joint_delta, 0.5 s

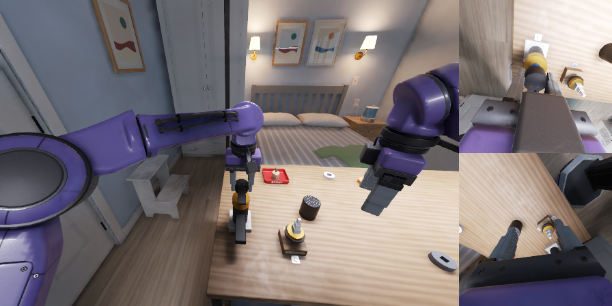R joints 155 58 60 101 71 142 107, 408 -293 251, 0 0 -100, -86 52 0, 74. L joints 141 2 53 70 0 -102 80, 505 -11 177, 1 -1 -100, -1 -100 1, 41. Torso joints 561. Base. Camera 141 5 502, 87 5 -50, 6 -100 0

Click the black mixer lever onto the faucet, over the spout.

L489505488538466556484490 B500500500
